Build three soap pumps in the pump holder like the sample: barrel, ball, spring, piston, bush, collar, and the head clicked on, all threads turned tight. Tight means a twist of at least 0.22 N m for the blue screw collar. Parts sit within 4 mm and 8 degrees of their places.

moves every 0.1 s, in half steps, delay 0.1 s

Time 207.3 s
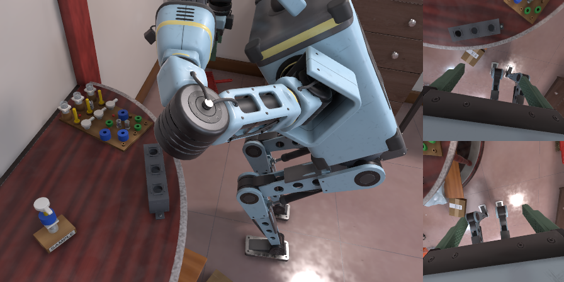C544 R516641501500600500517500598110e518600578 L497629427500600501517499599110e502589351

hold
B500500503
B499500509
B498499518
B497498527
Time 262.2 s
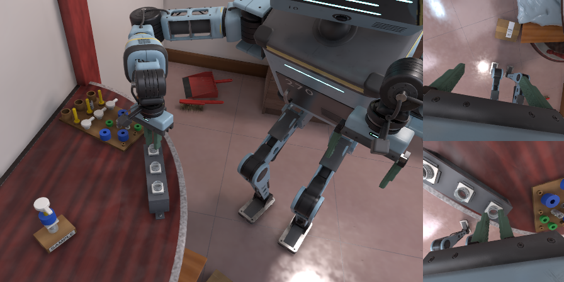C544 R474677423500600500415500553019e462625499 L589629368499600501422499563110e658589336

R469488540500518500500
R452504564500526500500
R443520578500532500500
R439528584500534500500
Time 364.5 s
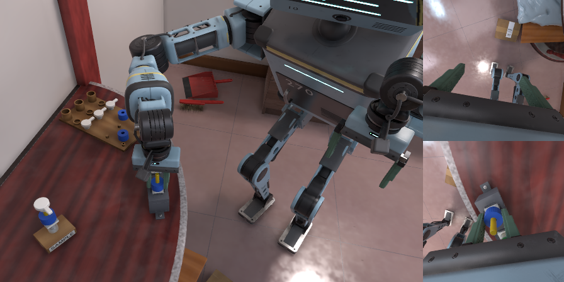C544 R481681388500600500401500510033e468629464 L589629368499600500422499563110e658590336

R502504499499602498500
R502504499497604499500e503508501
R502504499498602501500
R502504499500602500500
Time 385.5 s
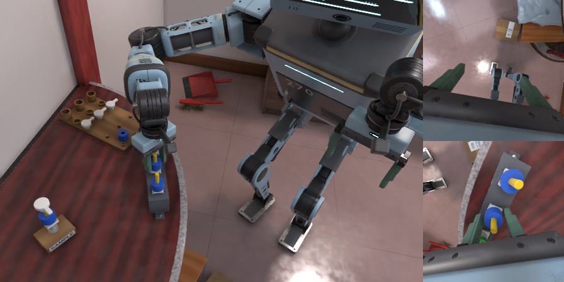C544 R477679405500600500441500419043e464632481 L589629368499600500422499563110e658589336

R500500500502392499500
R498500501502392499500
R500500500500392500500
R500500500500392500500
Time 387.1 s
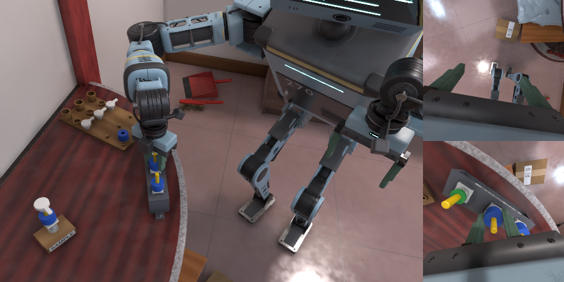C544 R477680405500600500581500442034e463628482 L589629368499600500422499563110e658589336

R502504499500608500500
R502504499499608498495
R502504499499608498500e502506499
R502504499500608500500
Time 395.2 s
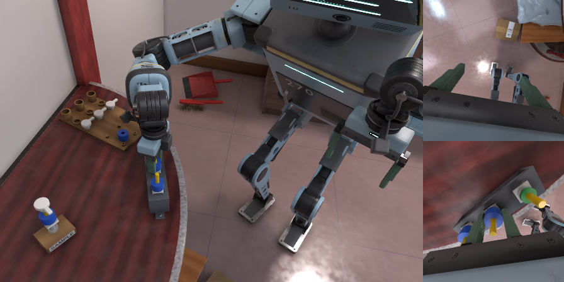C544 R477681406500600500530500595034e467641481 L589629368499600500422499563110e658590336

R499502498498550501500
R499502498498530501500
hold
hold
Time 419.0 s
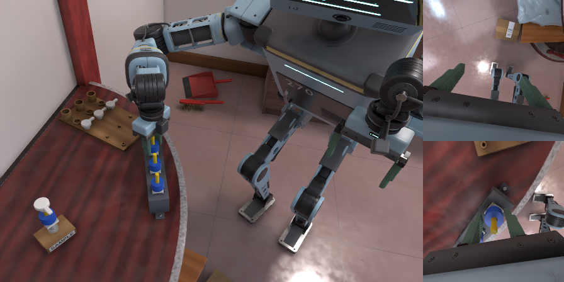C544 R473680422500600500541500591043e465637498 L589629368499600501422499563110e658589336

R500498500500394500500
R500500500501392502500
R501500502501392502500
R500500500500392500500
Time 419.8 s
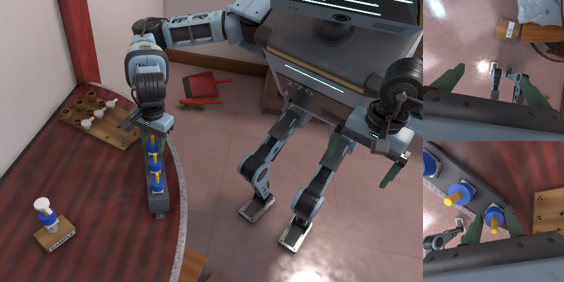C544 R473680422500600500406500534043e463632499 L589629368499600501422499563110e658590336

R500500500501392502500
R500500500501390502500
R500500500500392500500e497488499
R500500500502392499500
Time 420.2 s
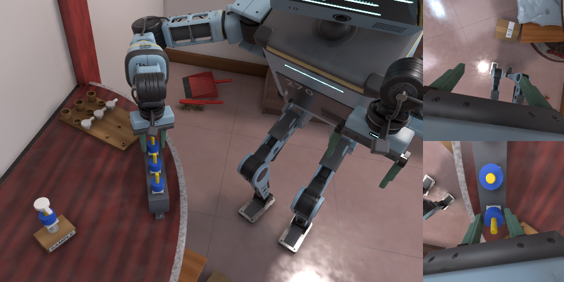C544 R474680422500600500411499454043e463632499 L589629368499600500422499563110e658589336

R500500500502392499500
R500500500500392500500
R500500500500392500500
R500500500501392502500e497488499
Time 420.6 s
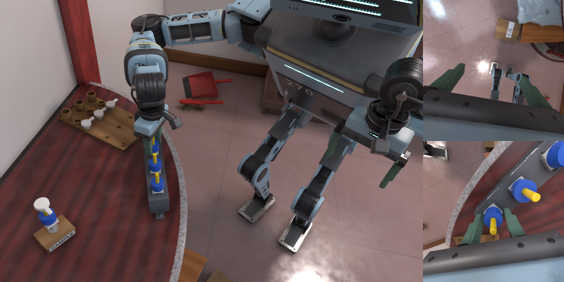C544 R473680422500600500474500403043e463630499 L589629368499600500422499563110e658590336

R500500500500392500500
R500500500500392500500
R499500503500392500500
R500500500500394500500
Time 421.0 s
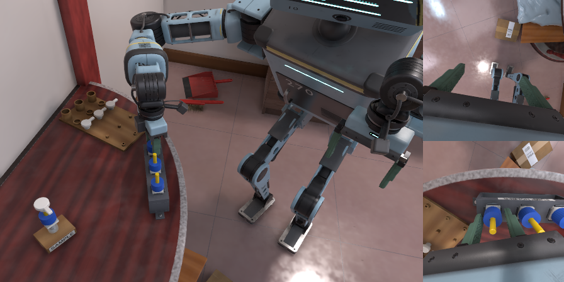C544 R474680422500600500554500416043e462628499 L589629368499600500422499563110e658590336

R500500500500408500500
R500500500500428500500e498490501
R500500500500458500500
hold
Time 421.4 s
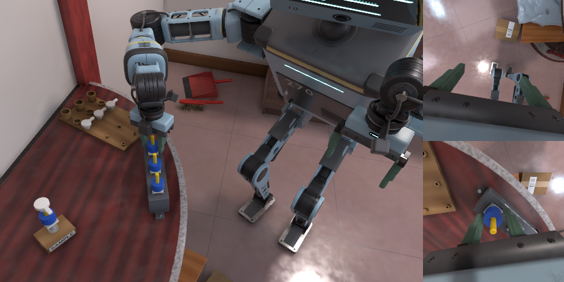C544 R473680422500600499593500463043e462627499 L589629368499600500422499563110e658589336

R500500500500498500500
R500500500
R500500500500506500485
R500502500500530500500
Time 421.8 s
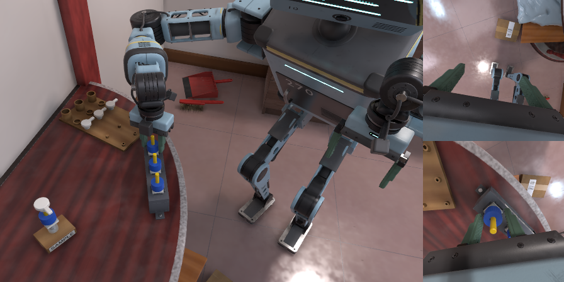C544 R473680422500600499594500465043e462627499 L589629368499600500422499563110e658589336

R500504500500556500500
R500504500500578500500
R502506499500596500500
R502506499500604500495
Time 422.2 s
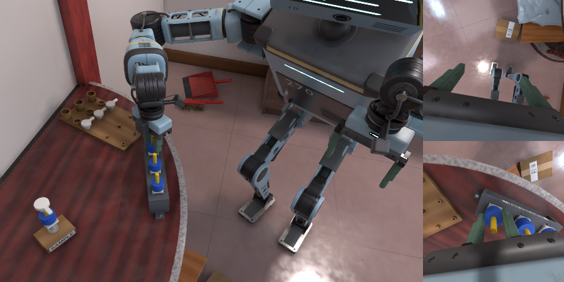C544 R473680423500600500568500426033e462628499 L589629368499600500422499563110e658589336

R502506499500604500500e500502500
R502506499499602498500
R502506499499602498500
R502506499500604500500
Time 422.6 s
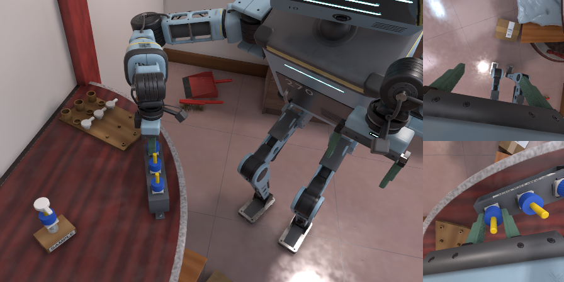C544 R473680423500600500495500400033e462629499 L589629368499600500422499563110e658590336

R502506499500604500500
R501506497498602501500e500504500
R501506497498602501500
R501506497497604499500
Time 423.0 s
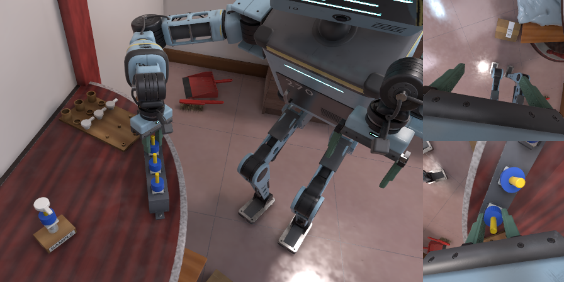C544 R473680423499600500426500432033e463630499 L589629368499600500422499563110e658590336

R501506497497604499500
R501506497500602500500
R501506497500604500500e502504499
R501506497498604501500
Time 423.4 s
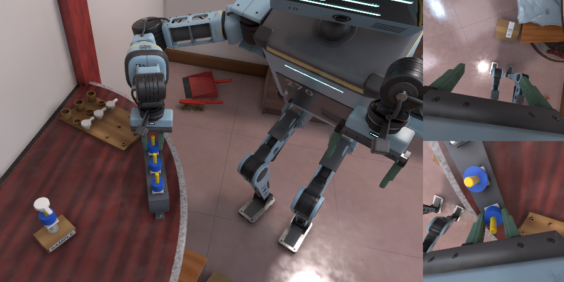C544 R473680423500600501400500504033e463632499 L589629368499600500422499563110e658590336

R500506496498602501500
R500506496497604499500
R499506498497604499500
R499506498498602501500e501504502
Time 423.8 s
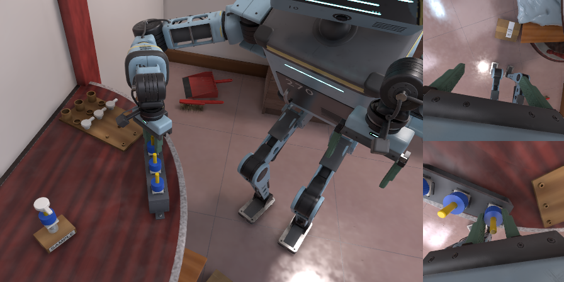C544 R473680423500600500426500567033e464634499 L589629368499600500422499563110e658589336

R499504498498604501500
R499504498498604501500
R499504498498600501500
R499504496498590501500
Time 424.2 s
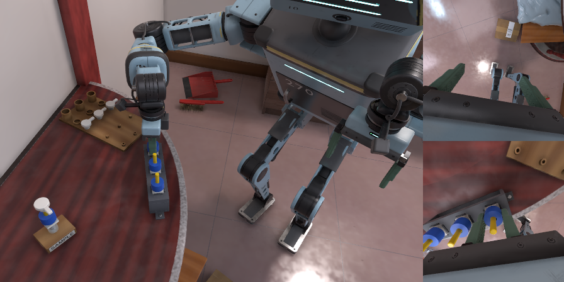C544 R474681423500600500503500600033e464635499 L589629368499600500422499563110e658589336

R499504498497576499500
R501504497497562499500e501502502
R501504497500552500493
R499502498500530500504
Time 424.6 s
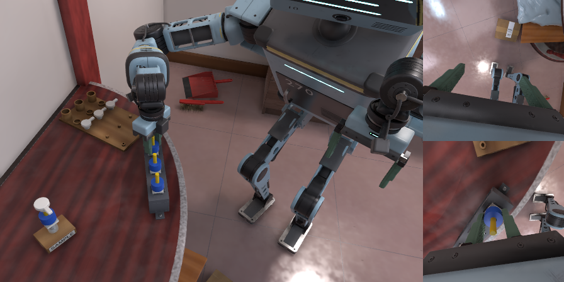C544 R473681423500600500553500585034e465637499 L589629368499600500422499563110e658589336

R501502497
hold
R501502497498504501500
hold
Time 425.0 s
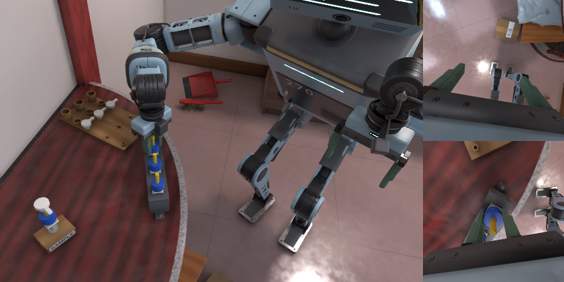C544 R473681423500600500559500581033e465637499 L589629368499600500422499563110e658589336

hold
R500500500500500500500
hold
hold
hold
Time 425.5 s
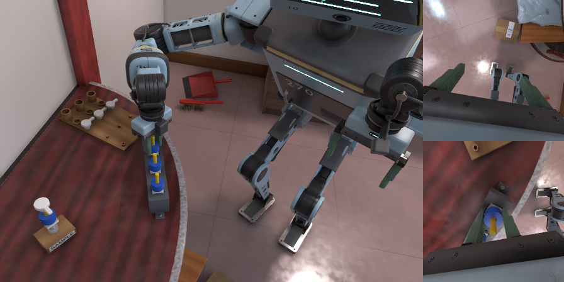C544 R473681423500600500559500581033e465637499 L589629368499600500422499563110e658589336

R500500500500500500510
hold
hold
hold
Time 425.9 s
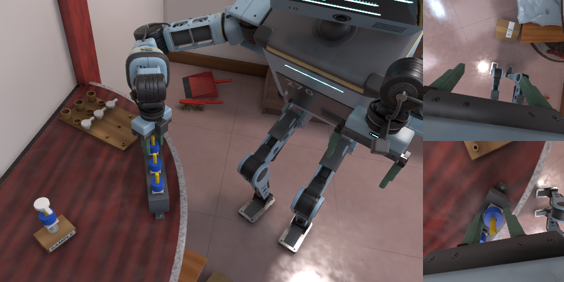C544 R473681423500600500559500581043e465637499 L589629368499600500422499563110e658589336

R500494500500502500500
R499482498500504500500
R499460498
R497430503
R486420518500490500500e489456511
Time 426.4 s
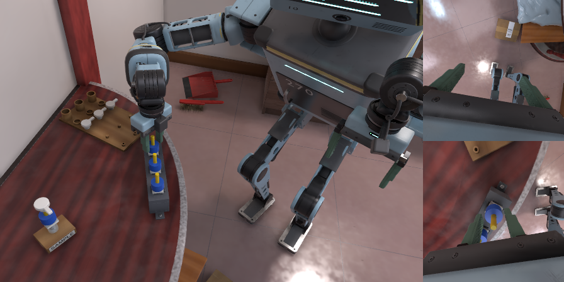C544 R473676423500600500561500580043e464636498 L589629368499600500422499563110e658589336

R461446550500468500500e493452552
R444482576502452499500
R436514588502446499500
R434534588502444499500
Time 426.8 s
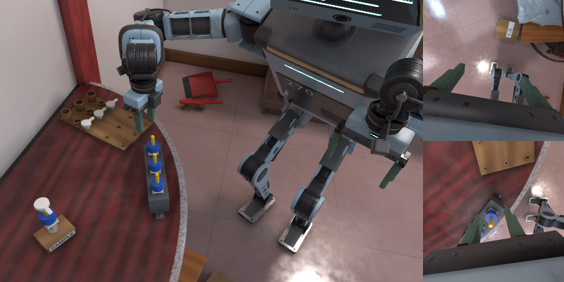C544 R466665433500600500542500591043e463627508 L589629368499600501422499563110e658590336

R435542590500444500500
R435542590499444498500
R432540589502444499500
R432540589502444499500
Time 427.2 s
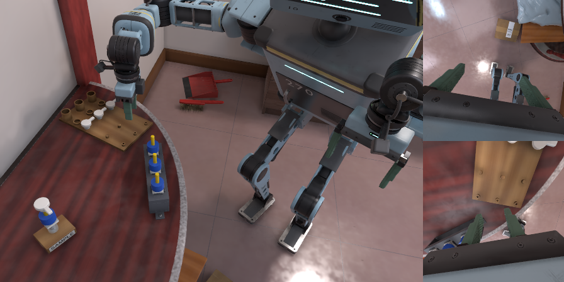C544 R451673452500600499501501600043e468621528 L589629368499600501422499563110e658590336

R436540588500446500500
R436538588500446500500
R438536582500448500500
R448532570501456502500
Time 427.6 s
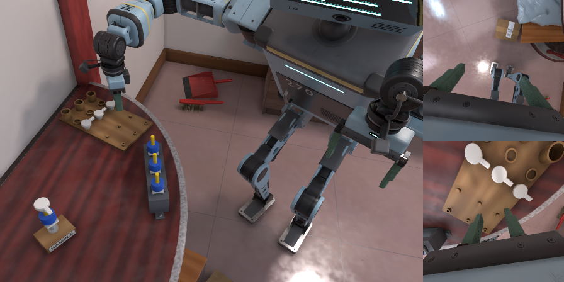C544 R437682472501600500461500592043e474614539 L589629368499600501422499563110e658590336

R463522549501468502500
R479512530500482500500
R492504512500492500500
hold
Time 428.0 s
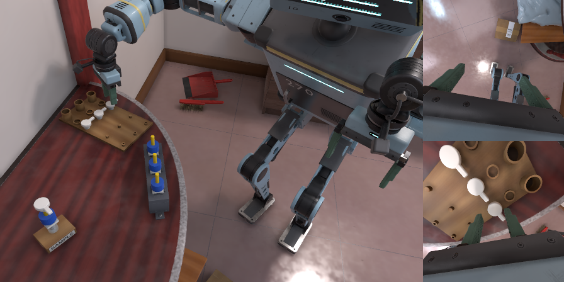C544 R428687483500600500440500580043e476612541 L589629368499600500422499563110e658590336

hold
hold
R499516498
R499532496
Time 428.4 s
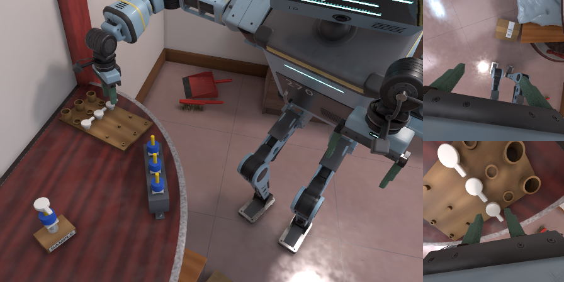C544 R428687484500600500439500579043e476611542 L589629368499600500422499563110e658590336

R499534498
R500526500
R500516500
hold
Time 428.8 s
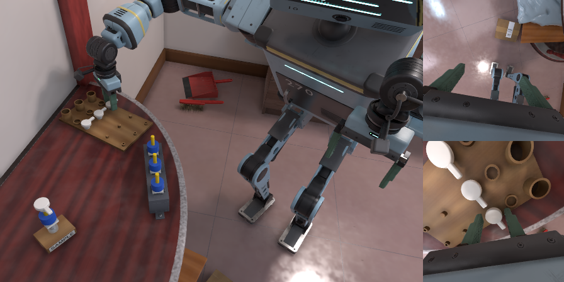C544 R428694484500600500439500579043e475614540 L589629368499600500422499563110e658590336

hold
R500500500500500500475
hold
hold
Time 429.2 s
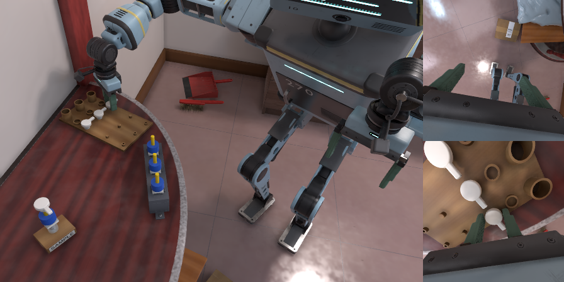C544 R427694484500600500439500579032e475614540 L589629368499600500422499563110e658590336

hold
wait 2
R500484500
R501464497
R506436489500502500500
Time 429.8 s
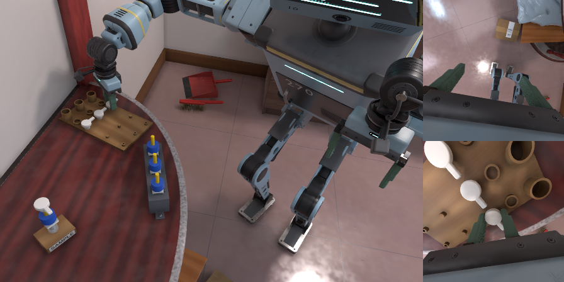C544 R427693484500600500439500579030e475614540 L589629368500600500422499563110e658590336

R515418473500506500500
R531432443502516499500
R548456414502524499500
R555472401500528500500e474536455
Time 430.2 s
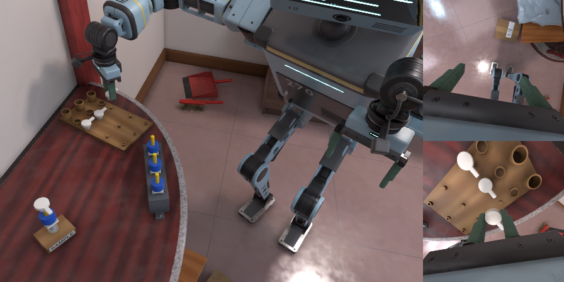C544 R431678477500600500444500583030e475612540 L589629368499600500422499563110e658590336

R556476396498530501500e471536443
R558478396500528500500e469536433
R558482397500528500500
R558480397500528500500
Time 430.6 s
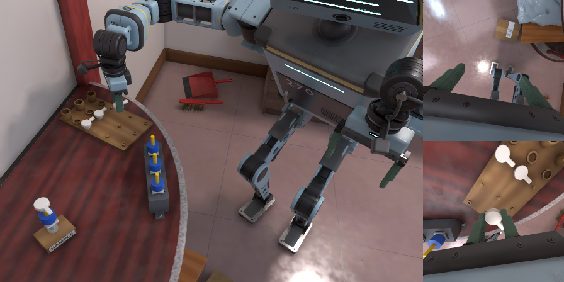C544 R444672454500600500463500593030e468620528 L589629368500600500422499563110e658590336

R557478398500528500500
R557480398498528501500
R558480397498528501500
R558478397498528501500e493502395
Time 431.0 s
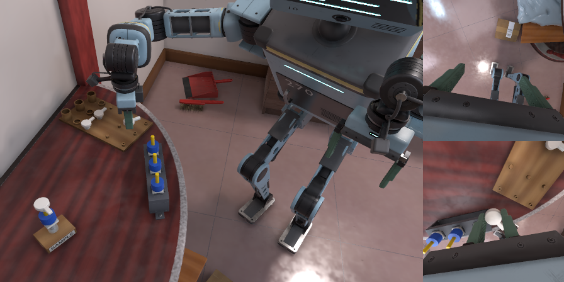C544 R457668432500600500483500599030e463628507 L589629368500600500422499563110e658590336

R558480397500528500500e496478396
R557480398500528500500e502472396
R557482398497528499500e508470400
R554486403497526499500e516476404
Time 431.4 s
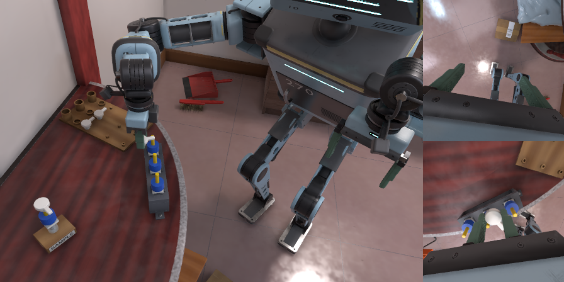C544 R468664412500600501502499600030e462626483 L589629368500600500422499563110e658589336

R548492414500522500500e523490411
R535504437498514501500e520500436
R520516464
R508512486
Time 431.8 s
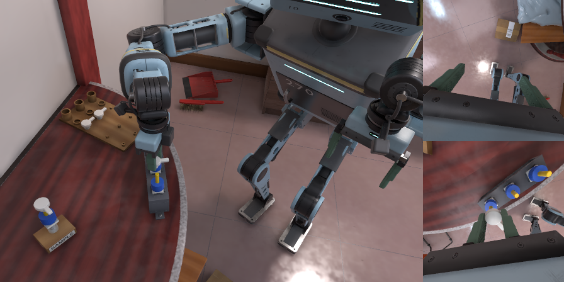C544 R480661391500600501520499598030e467623464 L589629368500600500422499563110e658589336

R501504497
hold
hold
R501504502
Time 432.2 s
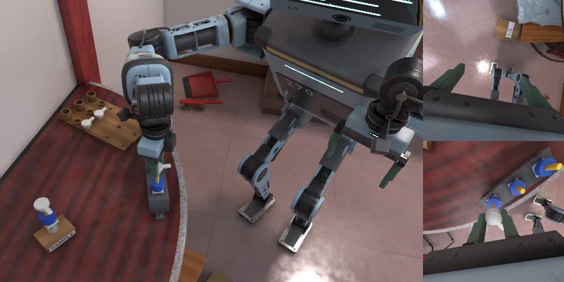C544 R481663388500600500521500598030e467624463 L589629368499600500422499563110e658590336

R501510504
R501512502
R500514500
R500512500
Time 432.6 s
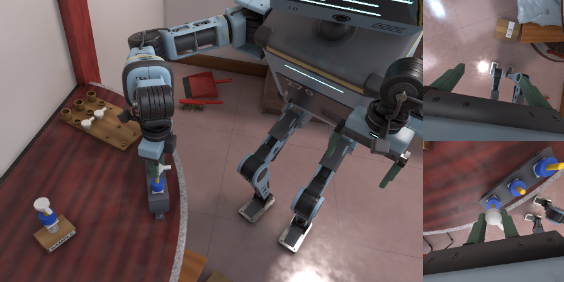C544 R481665389500600500521500598030e467625463 L589629368499600500422499563110e658590336

R500510500
R500514500
R500520500
R500524500
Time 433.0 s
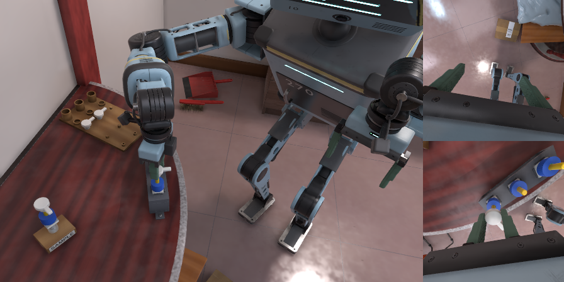C544 R481667388500600500521501598030e467625463 L589629368499600500422499563110e658590336

R501526502
R501532502
R499538503
R499538503
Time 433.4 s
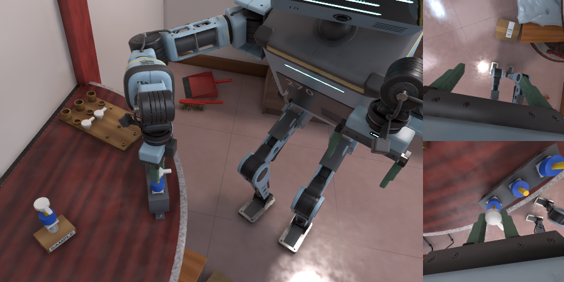C544 R481668388500600499521501598030e467626464 L589629368499600500422499563110e658590336

R499542503
R499544503
hold
hold
R499524503
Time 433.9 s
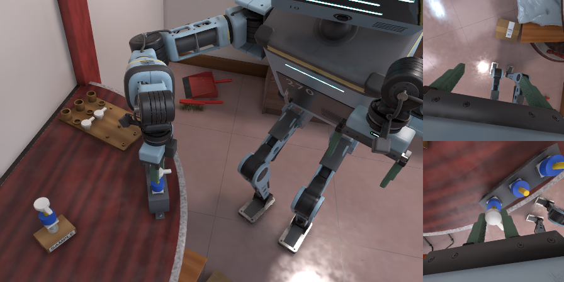C544 R481668388499600499521501598030e468627464 L590629368499600500422499563110e658590336

R499508503
R499504503
R501504502502500499511
hold
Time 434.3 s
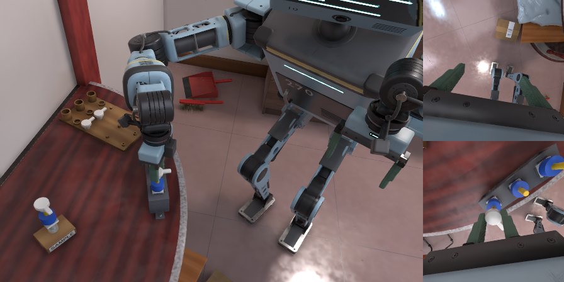C544 R481668388500600500521500598030e467627464 L589629368499600501422499563110e658590336

hold
hold
R500496500
R500482500
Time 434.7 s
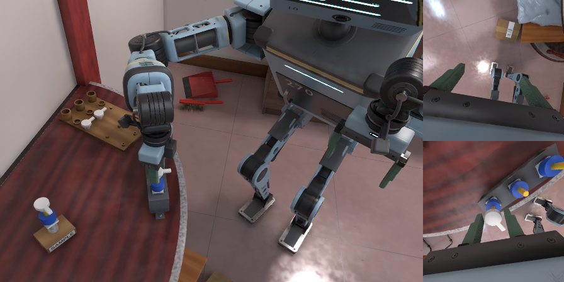C544 R481669389500600500521500598041e468627463 L589629368499600500422499563110e658590336

R498464501
R497436503e493452498
R490416513500498500503e490432506
R469438542500488500500e482454537
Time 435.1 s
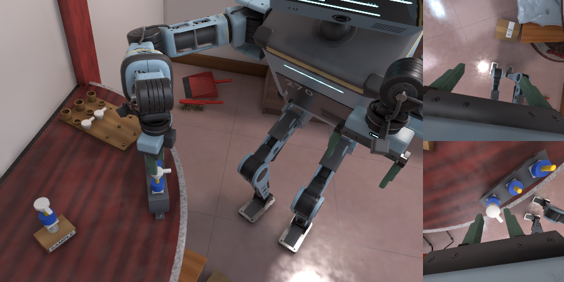C544 R481658389500600500520500598041e467622463 L589629368500600501422499563110e658590336

R447478573500478500500e475486574
R434514588502472499500
R432534589502472499500
R432546589502472499500
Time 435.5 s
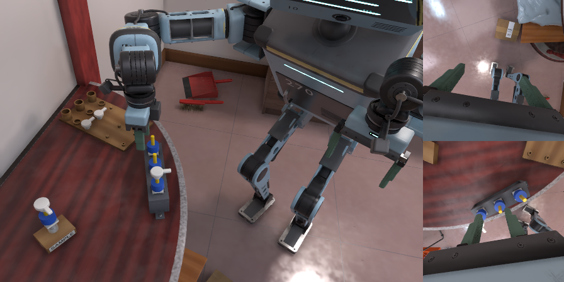C544 R469655405500600500503500600044e462616477 L589629368499600501422499563110e658589336

R434544588500472500500
R435544590500472500500
R435544590500474500500e506500592
R434544588500474500500e510492584
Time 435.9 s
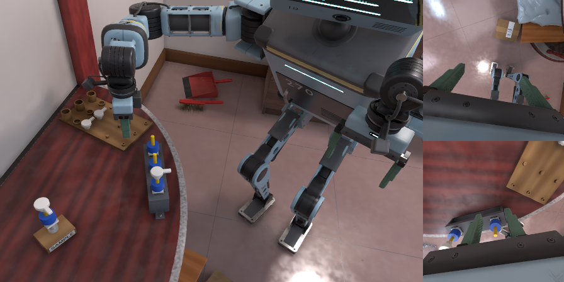C544 R456663423500600500485500599044e461620499 L589629368499600501422499563110e658590336

R434544588502472499500
R434544588502472499500
R434544588500472500500
R434542588500472500500
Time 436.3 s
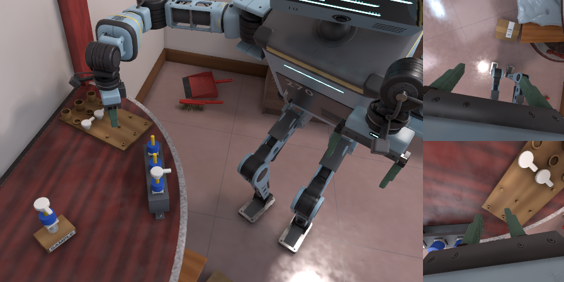C544 R439674445500600500462500593044e464619516 L589629368499600501422499563110e658590336

R434542588500474500500
R438540582500474500500
R444538576503476501500
R459528555503482501500
